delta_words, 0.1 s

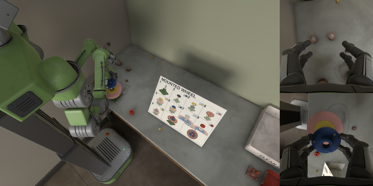R -282 848 689, 1 100 0, 48 -1 88, 67, tips 19 -42 146, 18 41 146, -18 40 146, -18 -43 146. L -283 846 934, 43 83 35, 63 0 -78, 82, tips 19 49 146, 18 -49 147, -18 -49 147, -18 49 146. Base. Camera 1017, -7 82 57, 100 8 0

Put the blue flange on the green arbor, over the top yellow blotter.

R left 8 down 10 cw 1 close 15t499533491i501448480m501448479r501554479 L right 0 open 1t500500500i500500500m500500500r500500500 B500500500
